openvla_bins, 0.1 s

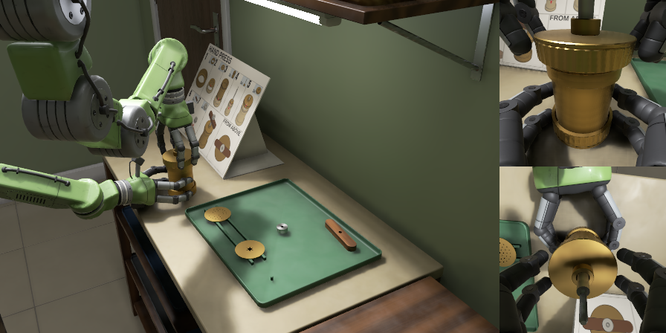R -182 -29 1285, 3 88 47, -57 -38 73, 79, tips 19 -47 146, 18 48 146, -18 48 146, -18 -48 146. L -184 39 1318, 77 -14 63, 63 34 -69, 58, tips 18 37 147, 18 -37 146, -18 -43 146, -18 42 146. Base. Camera 683, -3 -88 -47

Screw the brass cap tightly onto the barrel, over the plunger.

128 128 128 126 93 110 161 128 128 128 128 128 128 128 128 128 128 128 128 128 128 128 128 128 128 87 128 128 128 128 128 128 128 128 128 128 128 128 128 128 128
